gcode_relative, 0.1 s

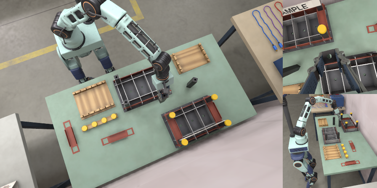R 589 373 1077, 38 2 -93, 4 -100 0, 29. Base. Camera 723 160 2031, -20 10 -98, 38 92 2

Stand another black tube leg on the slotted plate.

G91 G1 X-16.9 Y20.1 Z-4.9 A0.1 B0.2 C-0.7 S0.0
